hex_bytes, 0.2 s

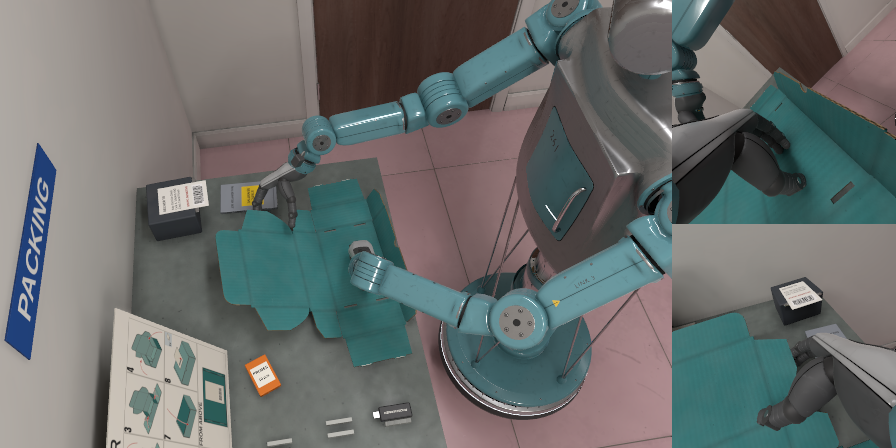R -161 1142 764, -3 68 -73, -87 34 35, 74, tips 15 3 124, 21 94 125, 4 90 125. L 34 1194 650, -5 100 -1, 18 0 -98, 43, tips 17 -16 124, 20 -74 125, 4 -75 125. Base. Camera 1211, -2 84 55, 100 2 0

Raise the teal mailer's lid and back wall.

82E7337AA8BA8C16E54218008008008027F38038008008008008008008008008008D97F57F480B800800800800800800800800800
